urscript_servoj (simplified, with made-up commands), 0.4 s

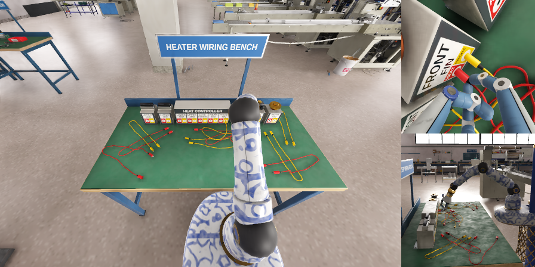R joints -7 50 -29 86 56 31 127, 698 -110 44, 46 0 -89, -89 -2 -46, 16, tips 0 28 99, 10 5 144, -8 4 143. Torso joints 539. Base. Head 0 49. Camera 19 151 711, 66 0 -75, 0 -100 0
servoj([-0.1223, 0.8701, -0.5087, 1.4928, 0.9733, 0.5422, 2.2092])
rq_move(226)
set_thumb([0.000, 0.028, 0.099])
set_index([0.010, 0.005, 0.144])
set_middle([-0.008, 0.004, 0.143])
set_torso([0.539])
set_base([0.000, 0.000, 0.0000])
set_head([-0.0004, 0.8507])

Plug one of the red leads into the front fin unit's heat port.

servoj([-0.1229, 0.8682, -0.5093, 1.4967, 0.9728, 0.5423, 2.2083])
rq_move(202)
set_thumb([0.000, 0.029, 0.101])
set_index([0.017, 0.009, 0.145])
set_middle([-0.017, 0.010, 0.144])
set_base([0.000, 0.000, -0.0001])
